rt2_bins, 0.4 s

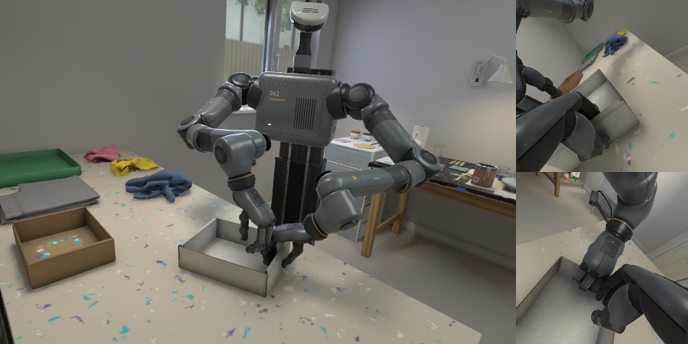R 571 56 101, -5 -25 -97, 17 95 -25, 17, tips 17 30 124, 25 63 125, 6 63 124, -14 63 121. L 522 121 32, 1 -14 -99, -1 99 -14, 9, tips 16 -36 121, 25 -61 124, 6 -62 123, -14 -62 120. Base. Camera 1173 293 482, -89 -34 -31, -38 92 7

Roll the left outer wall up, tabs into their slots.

0 137 161 117 120 130 127 212 128 129 128 128 128 128 128 128 128 128 128 128 128 128 128 128 128 128 254 128 126 127 128 130 127 128 129 128 128 128 128 128 128 128
